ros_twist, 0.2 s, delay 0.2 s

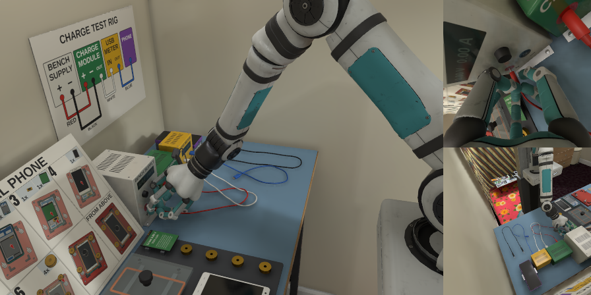R 695 -128 42, 63 33 -70, -77 24 -59, 0, tips 0 0 127, 17 -6 147, 9 8 132, -9 7 133, -18 -6 147. Base. Camera 273 520 647, 30 -81 -50, -94 -33 -4

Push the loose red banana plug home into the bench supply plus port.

twist: {linear: {x: 0.000, y: 0.001, z: -0.002}, angular: {x: -0.03, y: -0.01, z: 0.00}}
gripper: {position: 0.000}
thumb: {thumb_x: 0.000, thumb_y: 0.000, thumb_z: 0.000}
index: {index_x: 0.000, index_y: 0.000, index_z: 0.000}
middle: {middle_x: 0.000, middle_y: 0.000, middle_z: 0.000}
ring: {ring_x: 0.000, ring_y: 0.000, ring_z: 0.000}
little: {little_x: 0.000, little_y: 0.000, little_z: 0.000}
cmd_vel: {linear: {x: 0.000, y: 0.000}, angular: {z: 0.00}}
